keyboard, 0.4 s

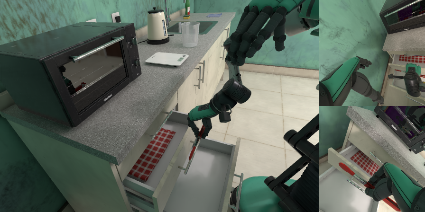R 102 486 489, 0 100 0, -92 0 38, 5, tips 16 25 124, 20 46 124, 3 45 123, -12 55 120, -27 87 110. L 188 137 366, 0 100 0, 95 0 32, 96, tips 15 12 123, 21 -106 124, 4 -106 125, -13 -107 122, -28 -104 102. Camera 1316, -5 58 82, 100 8 0

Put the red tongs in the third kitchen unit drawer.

R> d33 f89 s15 x5 thumb -2 0 0 index 0 1 0
